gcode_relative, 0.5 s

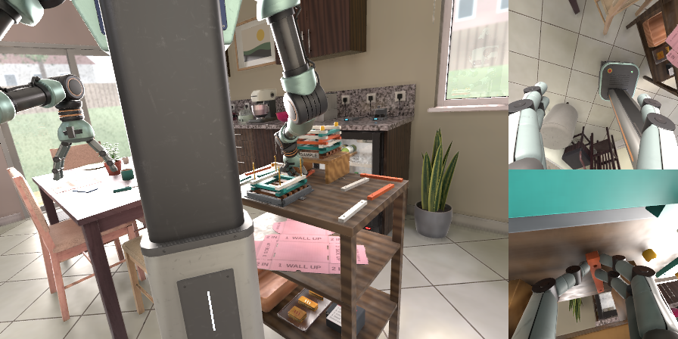R 476 -455 20, 39 -34 -86, 82 55 16, 9, tips 0 -13 145, 12 16 146, -12 9 144. L 259 300 221, 0 0 -100, 0 -100 0, 126, tips 0 75 145, 12 -74 147, -12 -74 147. Base. Camera -626 -9 385, 94 -21 -26, -24 -97 -9

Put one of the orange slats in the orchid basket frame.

T1 G91 G1 X-29.3 Y20.1 Z0.5 A1.3 B1.3 C0.0 S7.2
T1 M100 (thumb) 0.0 -4.2 2.7
T1 M100 (index) 0.0 3.2 0.9
T1 M100 (middle) 0.0 3.1 1.4
